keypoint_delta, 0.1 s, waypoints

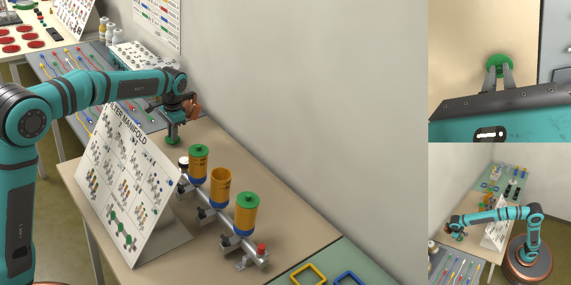R -105 872 1177, 0 100 0, -56 0 83, 15. Base. Camera 901, 3 61 80, 100 -5 0

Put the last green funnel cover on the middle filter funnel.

R534426473496500505500499497 B500500500
